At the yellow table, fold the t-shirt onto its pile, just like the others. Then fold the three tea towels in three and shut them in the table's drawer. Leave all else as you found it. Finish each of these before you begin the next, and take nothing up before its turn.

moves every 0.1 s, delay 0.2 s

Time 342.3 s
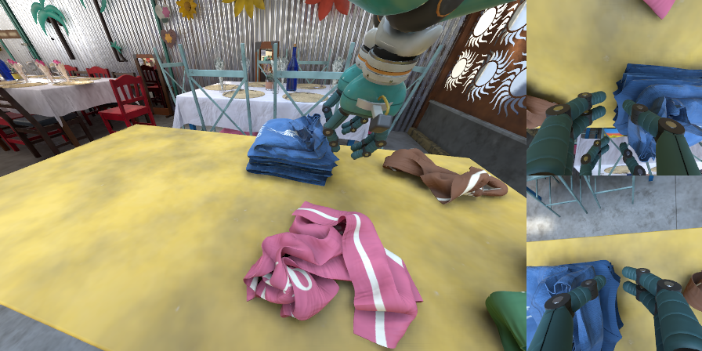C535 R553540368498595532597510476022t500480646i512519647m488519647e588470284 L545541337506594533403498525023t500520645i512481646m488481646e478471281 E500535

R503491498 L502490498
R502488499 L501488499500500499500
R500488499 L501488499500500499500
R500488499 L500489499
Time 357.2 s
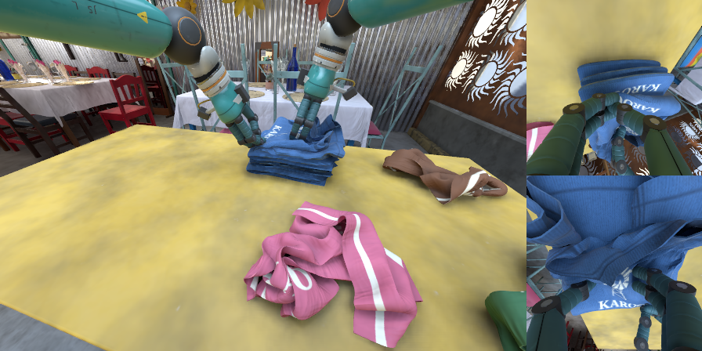C535 R525542361478597509475503403048t500467645i512533646m488533647e570474289 L496543354549583526515463592000t500499643i512499644m488498644e417481286 E500535

R515501498500500498500t500498501i500500501
R515501498t500497501
R516501498499501498500t500496501i500500501
R516501497t500496501
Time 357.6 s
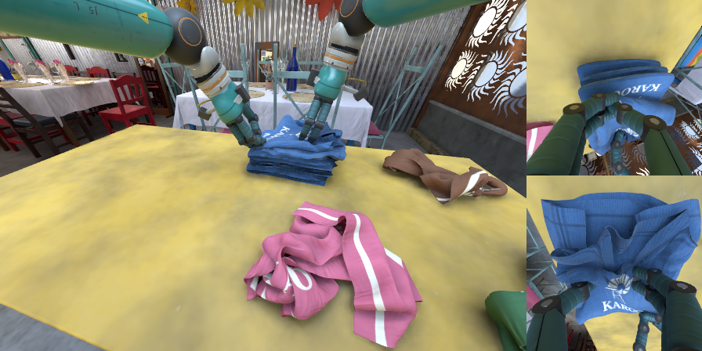C535 R531542360480597509475504403048t500468645i512533647m488533647e575474288 L496543354549583525515463592000t500499643i512499644m488498644e417481286 E500535

R514501497
R513501497500500499500
R512501497500500498500
R513501497
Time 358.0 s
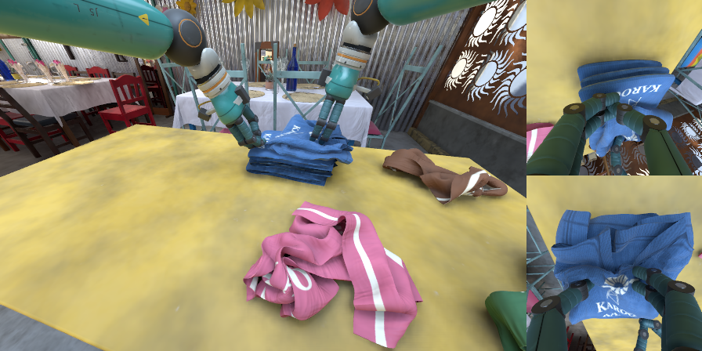C535 R537542358481598508474503403051t500465646i512533647m488533647e580473287 L496544354549583525515463592000t500499643i512499645m488498644e417481285 E500535

R514501497499500499500e508496498
R513502497499500499500t500500499
R512501497 Lt500487492i500511494m500510495
R513502497500500499500t500501500 Lt500493495i500506497m500505497
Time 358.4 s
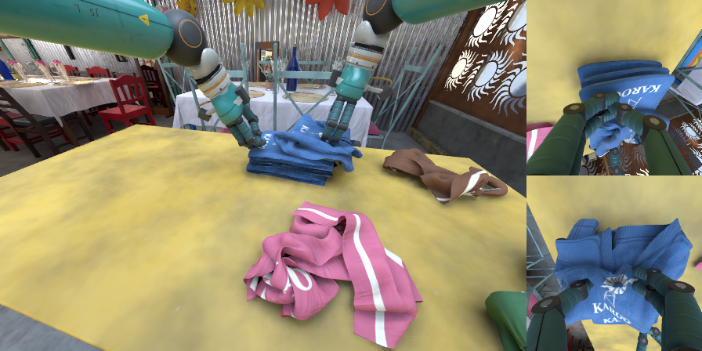C535 R542542357483598508474503403051t500464646i512533647m488533647e584472286 L496544354549583525515463592000t500499643i512499645m488498644e417481285 E500535

R514501497500500498500t500501500i500500499 Lt500498498i500501499m500501499
R514501497 Lt500502500i500497501m500497501
R513501497499500499500t500501500 Lt500503501i500497502m500496502
R511500497499500498500 Li500497501
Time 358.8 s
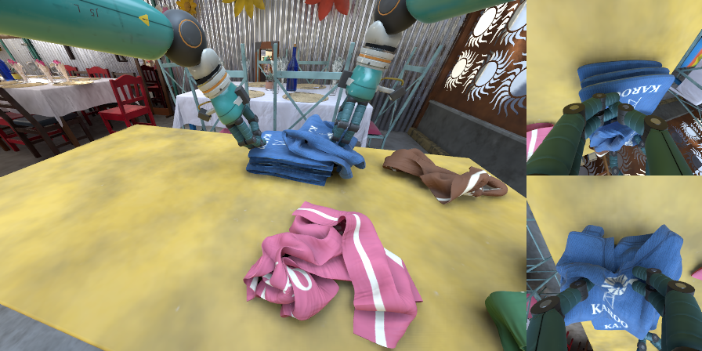C535 R549542355485599508474504403050t500465645i512533646m488533647e588471284 L495544354549583525515463592000t500502643i512498645m488497645e417481285 E500535

R508497497499500496500t500501500 Lm500497501
R504492498499500496500i500500501 Lt500501500i500496501
R501488499499500497500 Lt500501500m500499500
R500487499499500498500 Lt500502500i500496502
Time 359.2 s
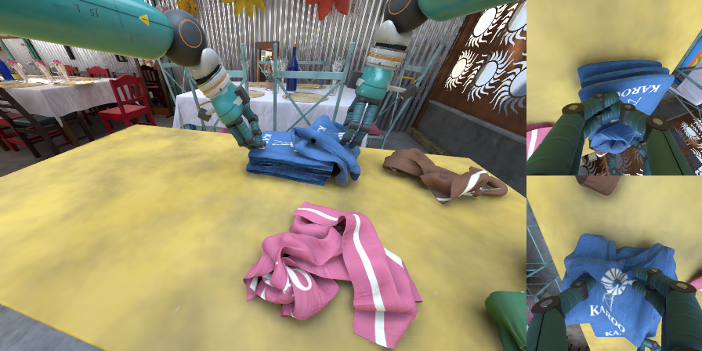C535 R553541354489599507475504403050t500466645i512533646m488533647e590469284 L495544354549583525515463592000t500503643i512498645m488494646e417481285 E500535

R500487499499500498500
R500487500 Li500496502
R499488500500500499500 Lm500501500
R499489500500500499500 Li500495502
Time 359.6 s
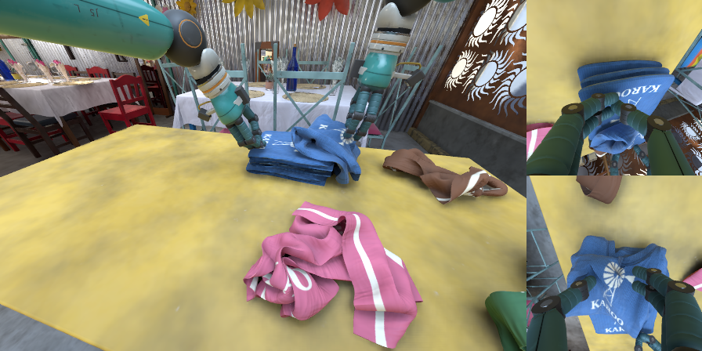C535 R553535354492600506475503403050t500466645i512533647m488533647e589466284 L495544354549583525515463592000t500504643i512498645m488494646e417481285 E500535

R499490500500500499500 Lt500502500
R500494500499500499500
R500496500
Lm500501500
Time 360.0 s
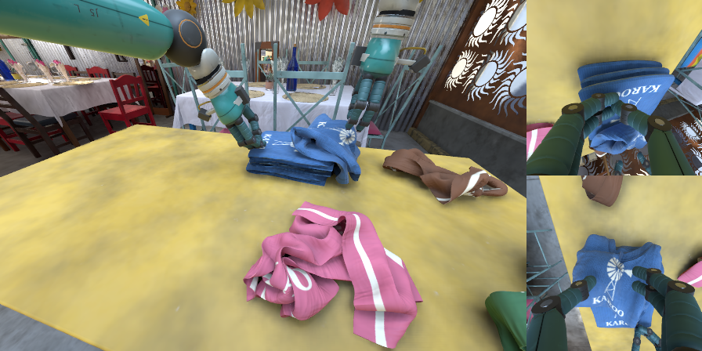C535 R553531354493600506475504403050t500466645i512533647m488533647e589463284 L495544354549583525515463592000t500505643i512498644m488494646e417481285 E500535

hold
R500500500
Li500494502
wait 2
Lt500502501
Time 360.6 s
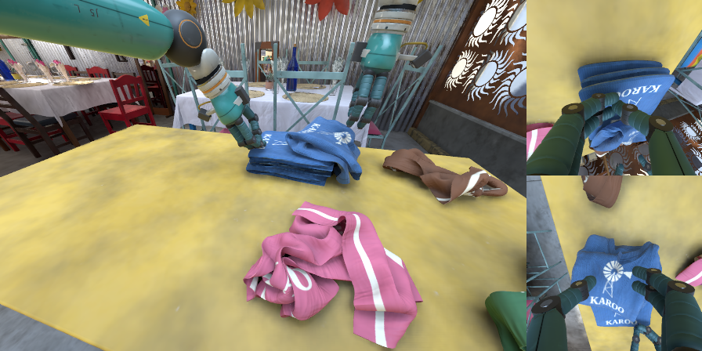C535 R553530354494600505475503403050t500466645i512533647m488533647e589463284 L495544354549583525515463592000t500505643i512498644m488495646e417481285 E500535

R500501499
hold
Lt500502500
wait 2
R499499502501497499500t500505500i500494500m500495500 L500499500499499500500t500503501i500492503m500498500
R499498503501494498500 L500496500499497501500t500512502i500483504m500490501
R498496504502490498500t500505500m500495500 L501491500498495502500t500522502i500479503m500481501
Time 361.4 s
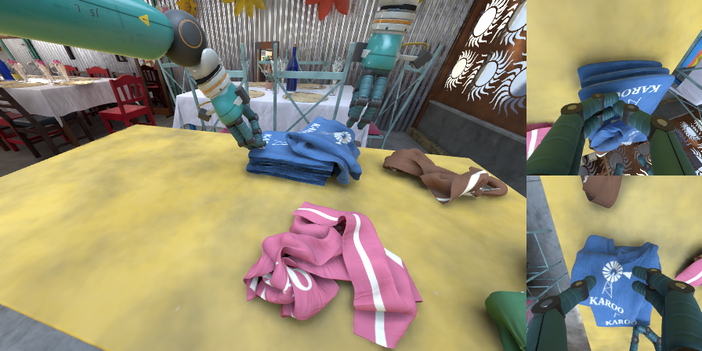C535 R553530354494600505476504403048t500467645i512532647m488532647e589463284 L495544354549584525515464592000t500507643i512497644m488495646e417481285 E500535

R498495506502487498500t500506499i500495499m500495499 L501488499497494502500t500521501i500480502m500481500
R498495507503485497500t500501500i500499500m500499500 L502487500497492502500i500482500
R497496507503484497500 L502486501497491502500t500505500i500491500m500493500
R496497507503483497500i500501500 L503487500496492502500
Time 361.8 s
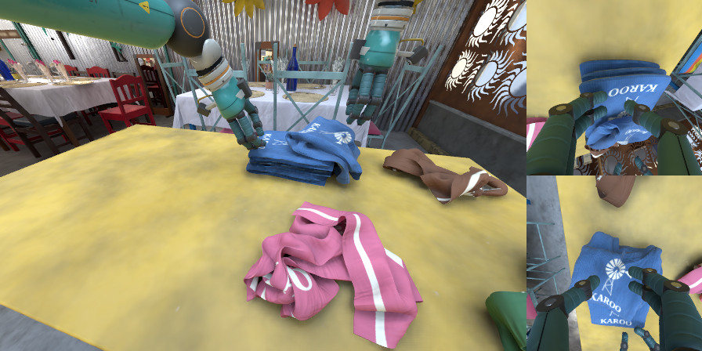C535 R552528356496600508494507400036t500473645i512526647m488526646e586462285 L496539354544586526507468594038t500530645i512475647m488476646e418476286 E500535

R496498507503484497500 L503489500496492502500t500499500i500500499
R496498508503484496500 L504491500497492502500i500501500
R495499508503484496500 L504493500497492502500t500498501i500501500
R495499507503484497500 L504494500496492502500
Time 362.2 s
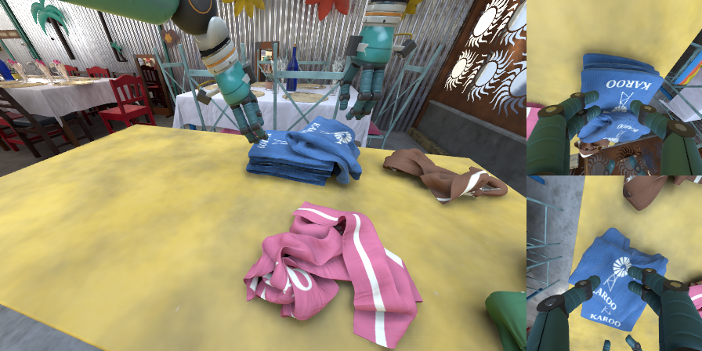C535 R551527359498599511516511402038t500472645i512527647m488527647e583462286 L497535354539588527497472596042t500531645i512471647m488473647e421472288 E500535

R496500507503484497500 L504497500496491502500i500501500
R495501508502484496500 L507499500497489502500
R494501508502484496500 L509500500497486503500t500499500i500501500
R493502507502484496500 L511500500496484503500
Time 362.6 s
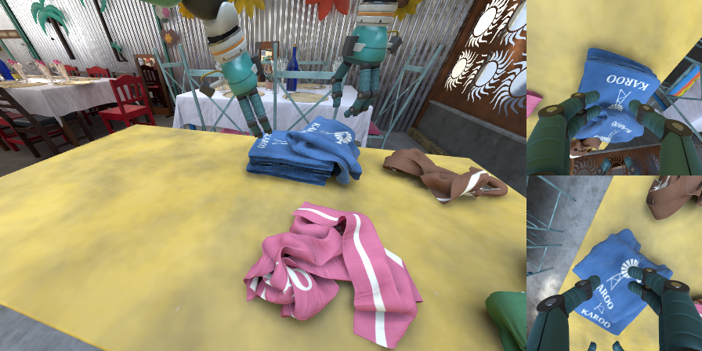C535 R548526363501599514543513411038t500472645i512527647m488527647e579462287 L499533354532591527483477596040t500529646i512472647m488473647e425469289 E500535

R493503507502484495500 L514499500496484503500
R493504508502484495500 L517500501496484503500
R492504509502484496500 L519500501497484503500
R491505509502485496500 L521501500497484503500
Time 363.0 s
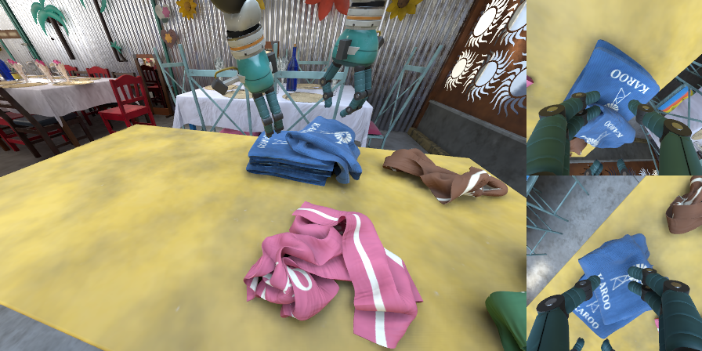C535 R546527366503598517562511422038t500472645i512527647m488527647e574463289 L504532354522593528464481591039t500528646i512473647m488473647e436467290 E500535

R490505508503485495500 L522500500496484502500
R491505507502485495500 L522500501496485502500
R492505507502486496500 L521499501497487502500
R493505506502490497500 L517500500498490502500
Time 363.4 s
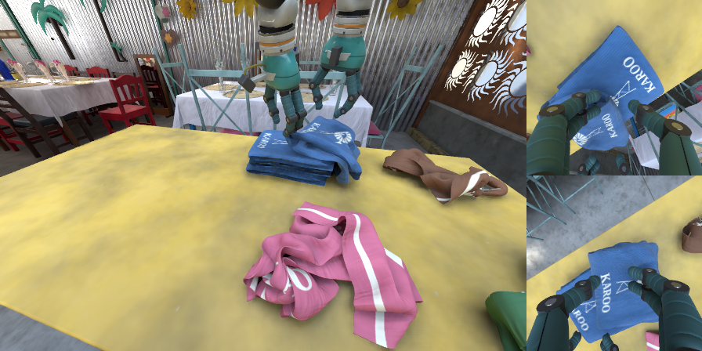C535 R541529370506598521581508442038t500472645i512527647m488527647e568465290 L514533354511596526441485580039t500528646i512473647m488473647e452467289 E500535

R496504504501493498500 L512500500499493502500
hold
R499501500 L501500500
hold
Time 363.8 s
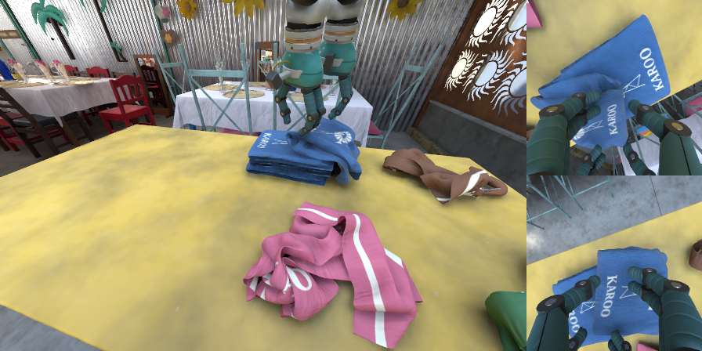C535 R539531372506597523587506451038t500472645i512527647m488527647e565466290 L519533354506597525433485573039t500528646i512473647m488473647e463468287 E500535

hold
R499501501501501499500t500499500i500501500m500501500 L500501501500499498500t500501500i500499500m500499500
R498502502502502498500 L501502502501498496500
R496504502503503497500 L501504502502498494500
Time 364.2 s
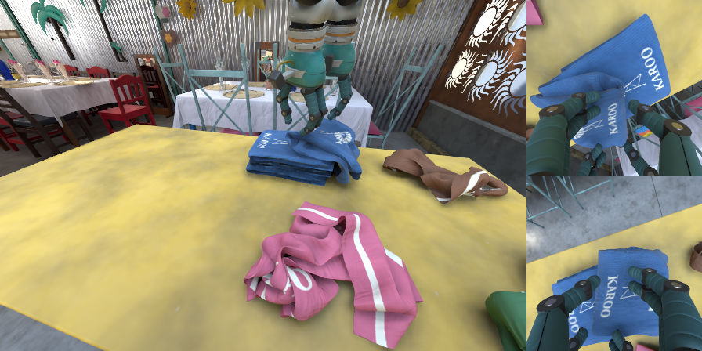C535 R539531372506597523587506451038t500472645i512527647m488527647e565466290 L519532354507597525433485573039t500528646i512473647m488473647e463468287 E500535

R495505503503503495500 L502505503502498493500
R495506504504505493500 L502505504503496491500
R495507504505506493500 L503506505503496489500
R495507504505505494500 L502506505503496489500
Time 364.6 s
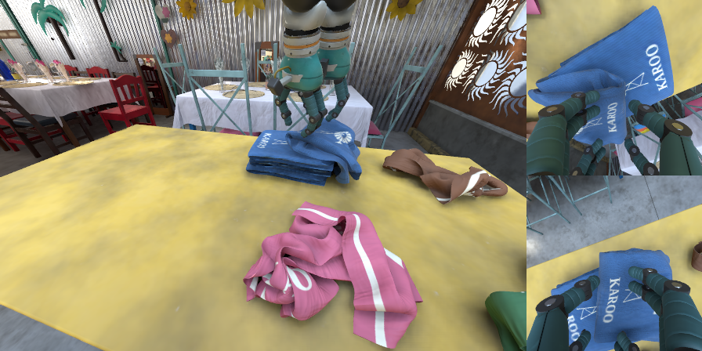C535 R538533373513595527585503448040t500471645i512528647m488528647e560467290 L520534356514595528430490570040t500529646i512472647m488472647e457469288 E500535

R495507503504504495500 L503505504502497491500
R497504503503503496500 L502504502502498494500
R498503502502503497500 L501503501502498496500
hold
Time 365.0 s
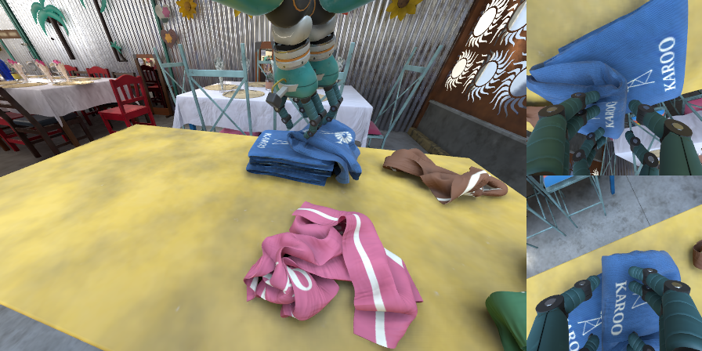C535 R536536375524591533581499441040t500471645i512528647m488528647e554469290 L521536358527590534425498566040t500529646i512472647m488472647e451472289 E500535

L500501500500500499500
hold
hold
hold
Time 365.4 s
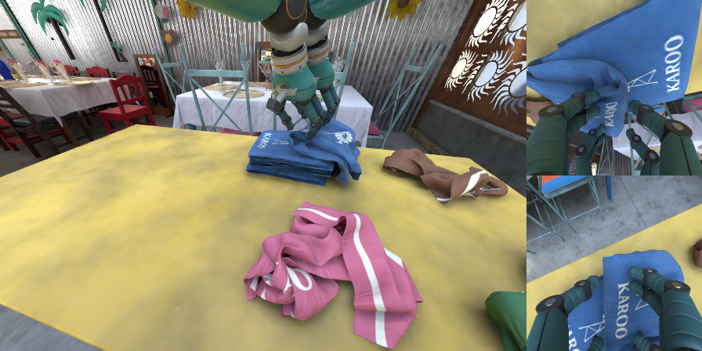C535 R536536375526591533580499440040t500471645i512528647m488528647e553470290 L521537358528589535424499565040t500529646i512472647m488472647e449472289 E500535

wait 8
R500503500 L500502500
R500505500 L500505500
R500509500 L500508500
R500511500 L500509500
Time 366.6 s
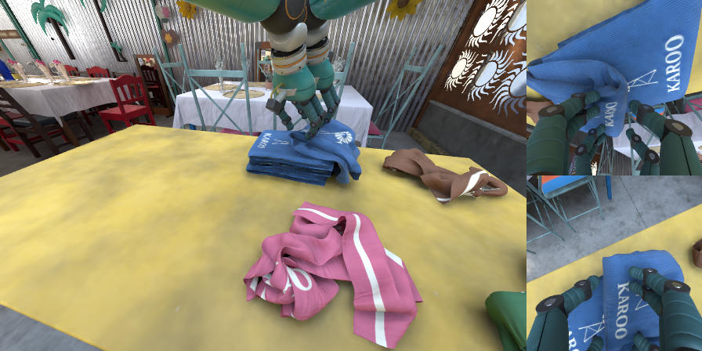C535 R536537375526591533580499440040t500471645i512528647m488528647e553470290 L521538358528589535424499565040t500529646i512472647m488472647e449473289 E500535

R500513500 L500510500
R500512500 L500510501
R500510500 L500509501
R499508500 L499510501
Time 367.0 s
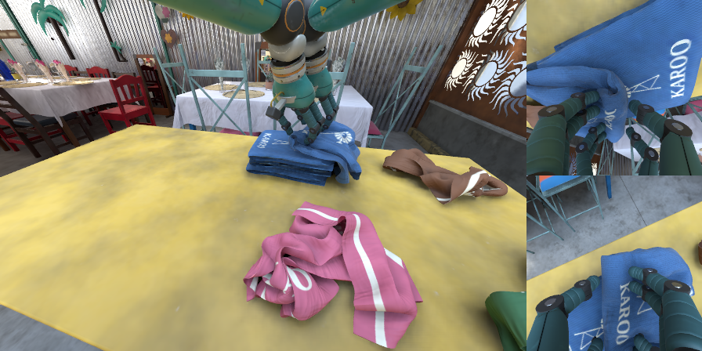C535 R536542375526591533580499440039t500471645i512528647m488528646e551474289 L522541358529589535424499565040t500529646i512472646m488472647e450475289 E500535

R499507501 L499510501
hold
Rm500502501
Rm500502502
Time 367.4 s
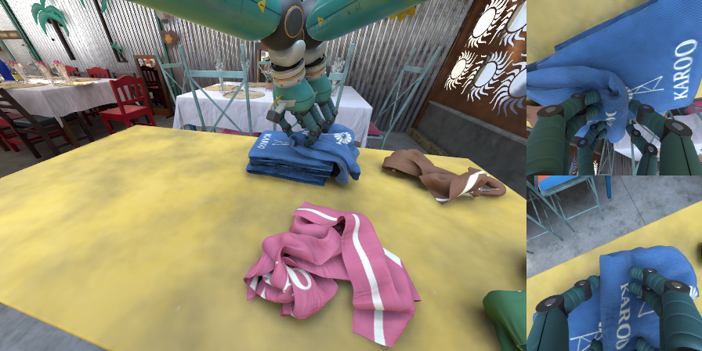C534 R536543376527590533580498440039t500471645i512528647m488527645e549475289 L522542358530589534424500565039t500529646i512474645m488472647e451476289 E500535

Rm500503502 Li500497503
Li500496503
Rm500503503
Rm500504503
Li500495504
hold
Rm500504502 Li500495504
Li500494504
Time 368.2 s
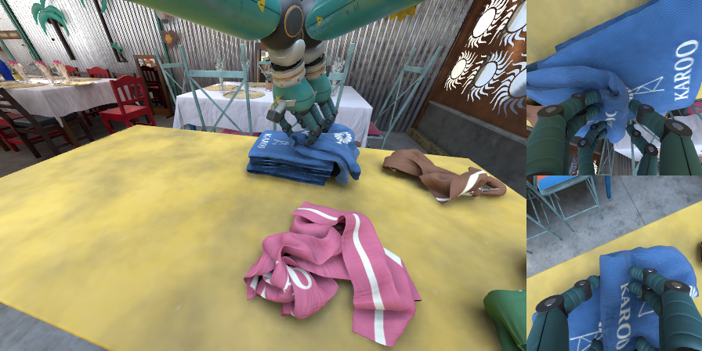C534 R536542376527590533580498440039t500471645i512528647m488527646e549475290 L522541358530589534424501565039t500529646i512473646m488472647e451475289 E500535

Rm500505502
R499505501t500505500i500495500m500496501 L498508501t500494500i500503501m500505500
R499503501 L499505501i500505500
R499502501t500505500i500495500m500495500 L499503502t500494500i500505500m500505500
Rt500505500i500495500m500495500 Lt500494500i500505500m500505500
Rt500505500i500495500m500495500 Lt500494500m500505500
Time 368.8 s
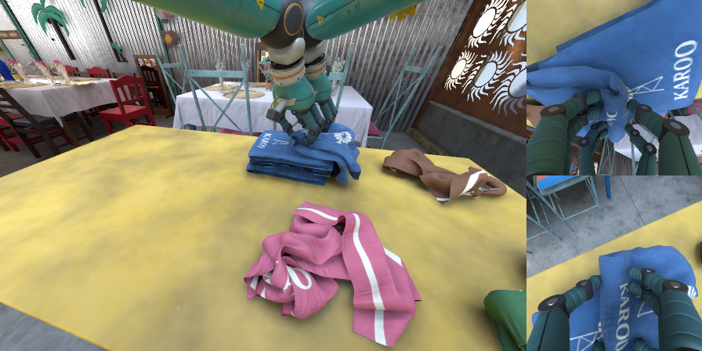C534 R536542375527591533580498440032t500475645i512524647m488525647e550474290 L522541358530589534424500565032t500524646i512475646m488476647e450475289 E500535

Rt500505500i500495500m500499500 Lt500494500i500500501m500505500
Rt500505500i500495500 Lt500494500i500499500m500505500
Rt500505500i500495500 Lt500494500m500505500
Rt500505500i500494500 Lt500494500m500505500
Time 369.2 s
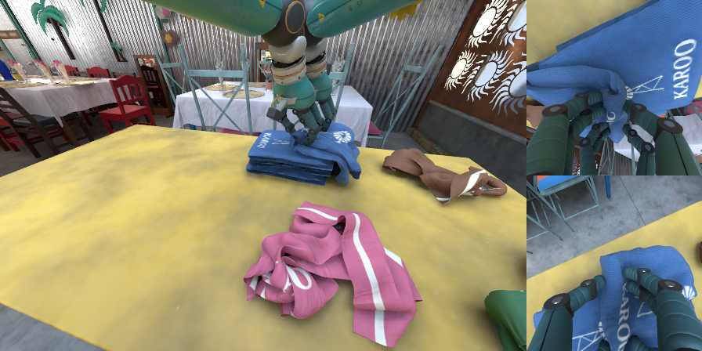C534 R536542375527591533580498440023t500481645i512518647m488525647e551474290 L522540358529589534424500565021t500517646i512475647m488482647e450475289 E500535

Rt500505500i500494500m500499500 Lt500494500m500506500
Rt500505500i500494499m500500501 Lt500494499i500500501m500506499
Rt500505500i500493499 Lt500494499m500506499
Rt500506500i500493499 Lt500494499m500506499
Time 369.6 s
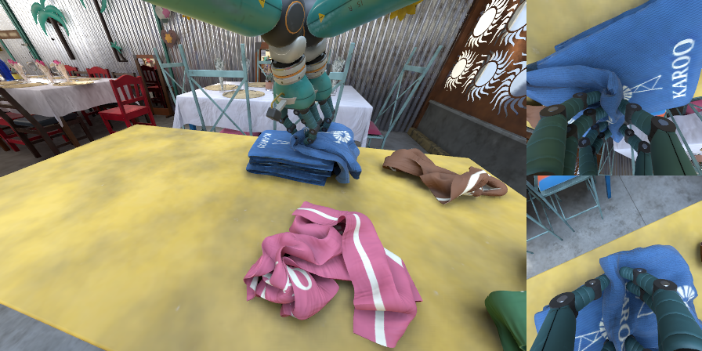C535 R536542375527591533580499440016t500486646i512514647m488525646e551474290 L522541358529589534424499565014t500511646i512474646m488487647e450475289 E500535

Rt500506500 Lt500494500m500506500
Rt500507499i500493499 Lt500496500
Rt500507499i500497499 Lt500494497i500504499m500506498
Rt500506497i500494497m500496499 Lt500484492i500513497m500514494
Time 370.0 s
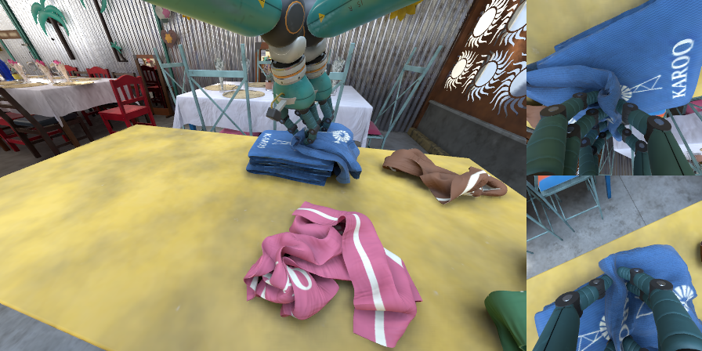C534 R536542375526591533580499440010t500491647i512512648m488525647e551474290 L522541358529589535424499565010t500508647i512474647m488489648e450475289 E500535

Rt500515493i500486494m500488497 Lt500475486i500520494m500521490
Rt500523486i500478490m500481494 Lt500474483i500521493m500523488
Rt500526484i500476488m500480493 Lt500475484i500518494
hold
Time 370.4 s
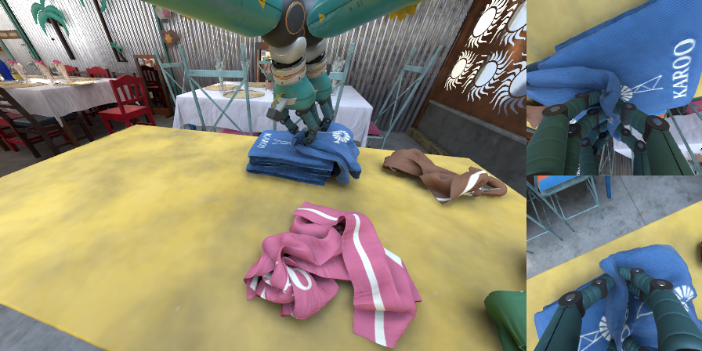C535 R536542375527591533580499440005t500494646i512512648m488521646e551474290 L522541358529589534424499565005t500506646i512479645m488489648e450475289 E500535

Rt500524485
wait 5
R499501501 L498502501
R498499501 L498499501
R498496500m500485495 L498496501
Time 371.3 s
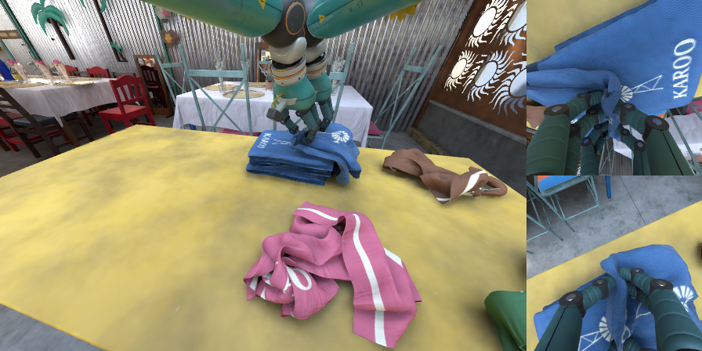C535 R536542375526591533580499440003t500495645i512512648m488518645e551474290 L522541358529589535424499565004t500505645i512480645m488489648e450475289 E500535

R499493500500499500500 L499494500500499500500
R497493499500495501500 L498495498499495500500
R493496498500492501500 L496497496498492500500
R490499498500491501500 L494499495498491500500
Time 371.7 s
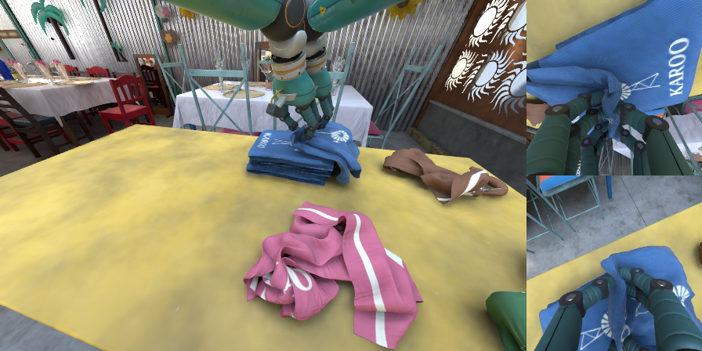C535 R535539375524591534583499444003t500495645i512512648m488517645e553471290 L521538357527590535421500561003t500505645i512481645m488489648e449473289 E500535

R488500498500492501500 L493500494499492499500
R487500498500493501500 L491501495499492499500
R486501499500493501500 L491502495498493500500
R487501499500493501500 L492501496498494500500
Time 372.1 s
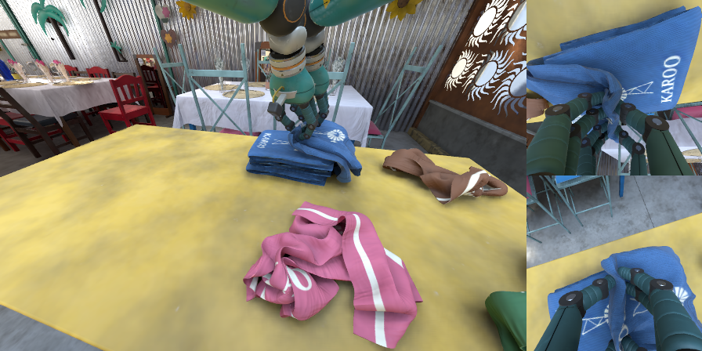C535 R530539374520591537588500453003t500495645i512512648m488517645e556470290 L518538355524590537415501552003t500505645i512482645m488489648e446471290 E500535

R487501499500493501500 L492501496499494500500
R487501499500493501500 L492501496499493500500e494494501
R486501499500493501500 L492501497499493499500e495494501
R486501500500494501500 L492501498499494499500
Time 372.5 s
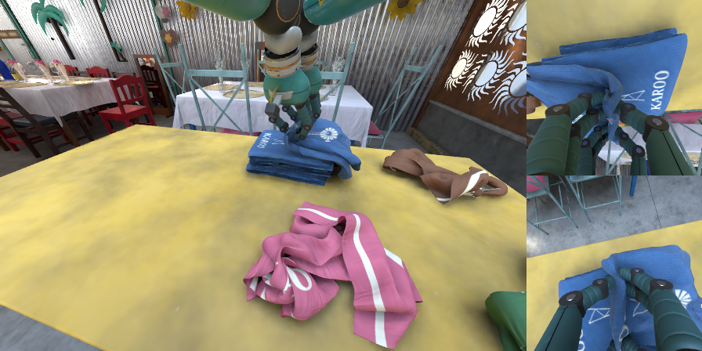C535 R524539374514591539593501462002t500495645i512512648m488516645e555470290 L514538354520591537410502544003t500505645i512482645m488489648e443469290 E500535

R486501500501495501500 L491501498499495500500
R487502500501495500500 L491502498499495500500
R487502500501494500500 L491502498499495500500
R487501500501494501500 L491502499499495500500
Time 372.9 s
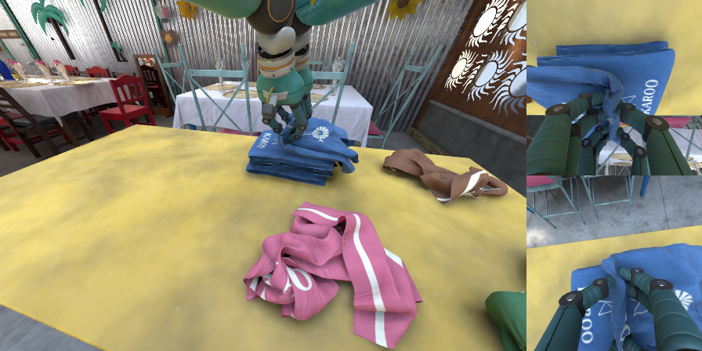C535 R517539374510591541596502471002t500495645i512512648m488516645e553470290 L510538353518591538406504535003t500505645i512482645m488489647e440468290 E500535

R487502500501495501500 L490502499499495500500
R487503501500496500500 L490502500499496500500
R486502501501496500500 L489502501500496500500
R487502502 L488503501
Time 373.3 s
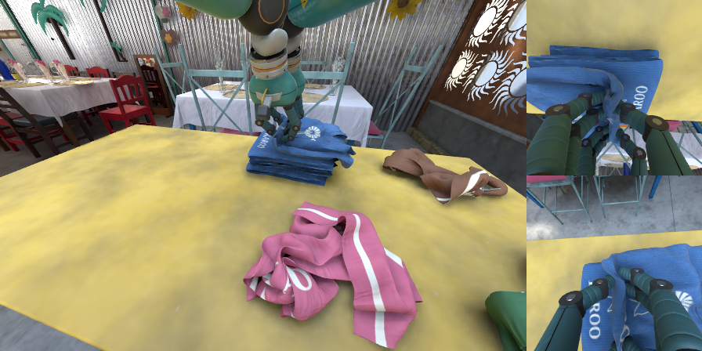C535 R512539375507591542597503477002t500495645i512512648m488516645e549471290 L506539352516591538404504529003t500505645i512482645m488489647e437467290 E500535

R489502502501499501500 L488503502500499499500
R489503502501499501500 L489503502499499499500
R492503503501499500500 L491502503
R494502502 L494502502
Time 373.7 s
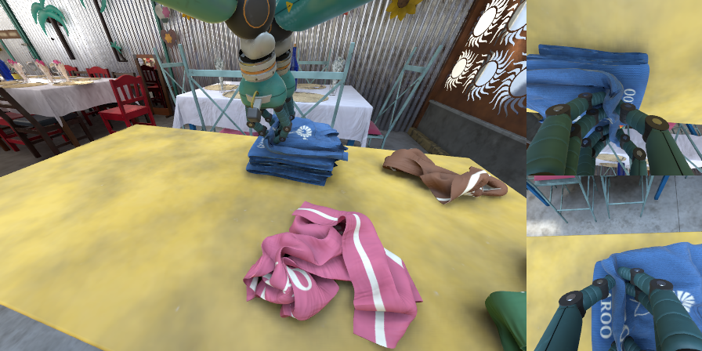C535 R507540375505590544598505480002t500495645i512512648m488516645e545473289 L501540353515591538404505526003t500505645i512482645m488489647e433468290 E500535

R496501501 L495502501
hold
hold
hold
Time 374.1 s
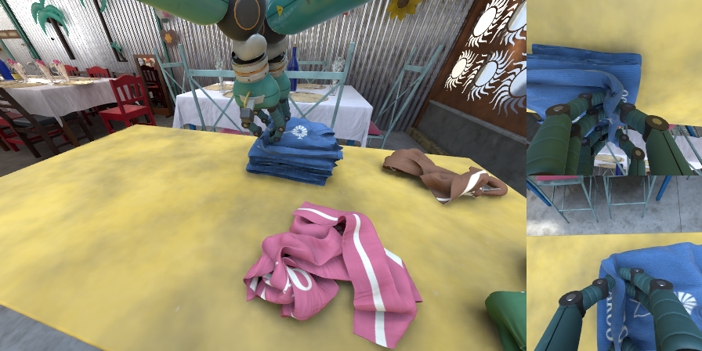C535 R505541376505590544598504481002t500495645i512512648m488516645e541474288 L499540354515591538404505526003t500505645i512482645m488489647e432468290 E500535

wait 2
R498501500 L499500500500500499500
L497501500500501498500
R496501498500501499500 L495501499499502498500
R496501497500502499500 L495501498499502497500
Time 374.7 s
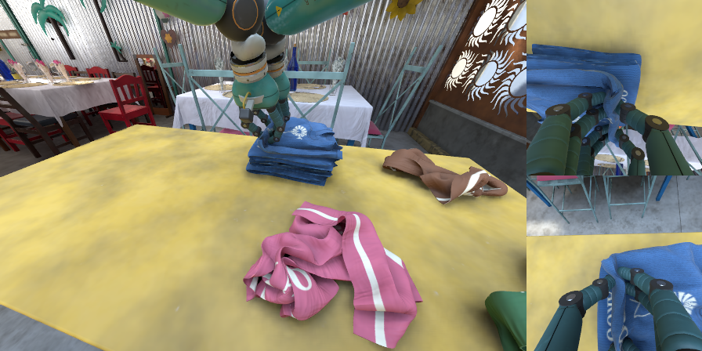C535 R505541376505590544598504480002t500495645i512512648m488516645e540474288 L499540354517591538404507527003t500505645i512482645m488489647e430468290 E500535

R495502497500503499500 L494502497499502495500
R495502497500503498500 L492502497499503495500
R494502497500503498500 L493502497499503495500
R495501497500503499500 L494501498499503496500
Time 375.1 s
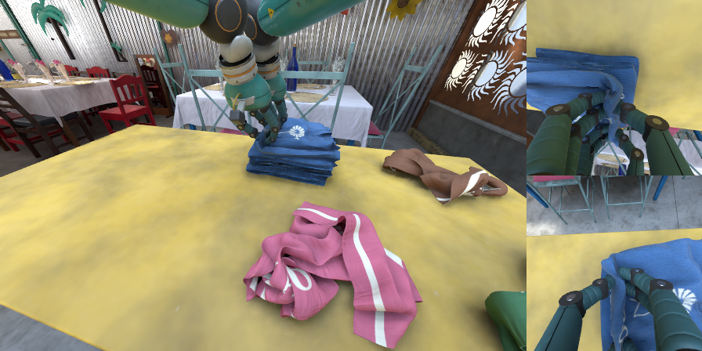C535 R503541375508589544597502477002t500495645i512512648m488516645e537475287 L496541353524590536406513530003t500505645i512482645m488489647e424469289 E500535

R496502497500502499500 L496501498499502497500
L497501499500501498500
hold
R499501500
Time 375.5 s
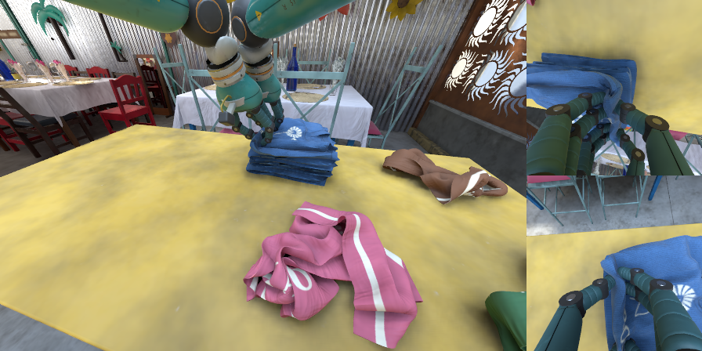C535 R501541374511589544596501474002t500495645i512512648m488516645e534475286 L495541352530589535407518533003t500505645i512482645m488489647e420471288 E500535

hold
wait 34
Ri500476489 L499500500m500523489
R499500500t500518489i500481491m500490496 L498500500t500482489i500512496m500518492
R498500500501500501500t500502496i500494496m500497499 L498500501t500499496i500505499m500505496
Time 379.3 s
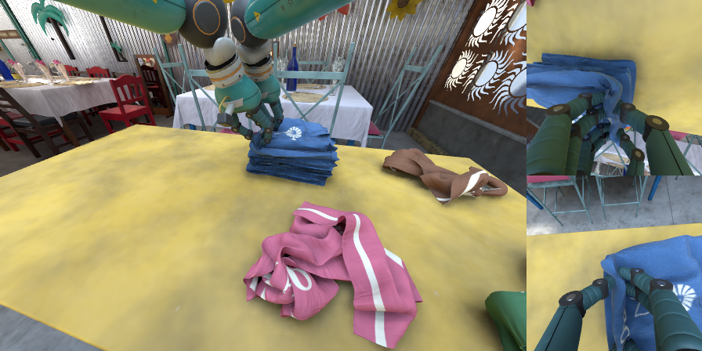C535 R501542374511589544596501474002t500495645i512512648m488516645e533475286 L494541352530589535407518533003t500505645i512482645m488489647e420471288 E500535

R497500501501500502500t500487500i500506499m500502502 L497500501t500513500i500499501m500494499
R497500502500500502500t500485500i500509499m500504502 L497500501t500515500i500498501m500491499
R497500501500500502500t500486501i500510500m500504502 L497500501t500515501i500498502m500490501
R497500501501499502500t500493500i500505500m500503501 L497500501t500507500i500498501m500494500
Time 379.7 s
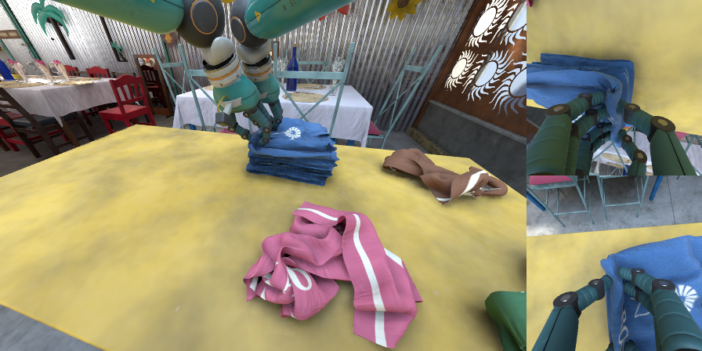C535 R500541374509589544596503474015t500484645i512516646m488518646e533475286 L493541352529589535407518533016t500515645i512481646m488485646e419471287 E500535

R498500501t500499500m500502501 L497500501t500502500m500498500
R499501501500500501500i500499500 Lt500499500
R498501501500500501500 Li500501500
R499501500
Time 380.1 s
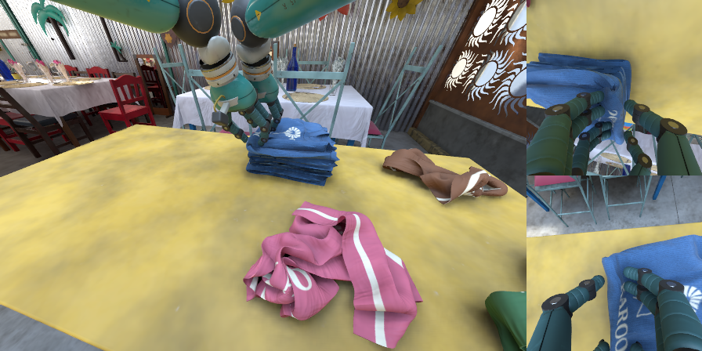C535 R499541374507589545597505474025t500478645i512521646m488521647e534475286 L492540352529589535407518533026t500522645i512478647m488480646e418470287 E500535

Li500502499
Rm500499499
Li500502499
L499500500
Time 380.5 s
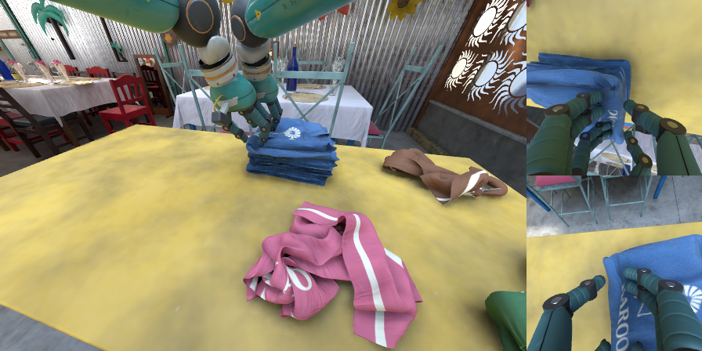C535 R499541374507589545597505474024t500479645i512520646m488521646e534475286 L492541352529589535407518533025t500522645i512479647m488480646e418471287 E500535

Rm500499500 Lt500498500i500503500m500501500
R499499501 L499499501t500494498i500505499m500504499
R498497501500500501500m500498500 L499497501t500493498i500506499m500505499
R497494500 L498494500500500501500
R498492500 L497492500500500502500t500499500i500502499m500502500
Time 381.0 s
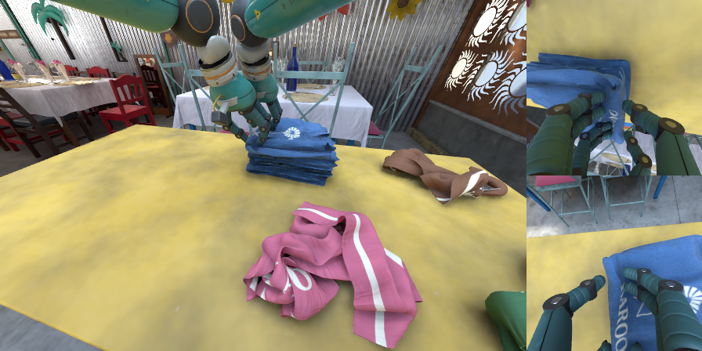C535 R498541374506589545597506474024t500479645i512520646m488521647e534475286 L492540353529589535407518533018t500517644i512482646m488483646e418470287 E500535

R498490499500500501500 L497490500500500502500i500501500
R498489499500499502500m500501500 L497489499500500503500t500502501
R499487499m500501500 L497488499500499503500i500499500m500499500
R500487499499500502500 L497488499500499503500t500505502i500496501m500496501
